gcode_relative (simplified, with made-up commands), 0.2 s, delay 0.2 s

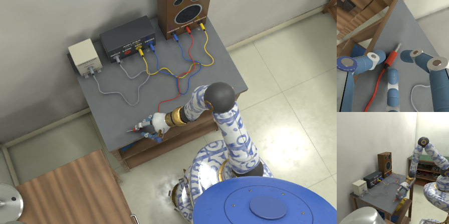R 392 296 38, 19 77 -61, 92 9 39, 27, tips 0 -21 147, 19 11 147, -19 11 146. Base. Camera -1 332 1570, 27 -11 -96, -36 -93 0

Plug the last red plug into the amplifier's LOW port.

G91 G1 X5.3 Y6.4 Z-5.0 A-0.4 B0.3 C1.6 S27.4
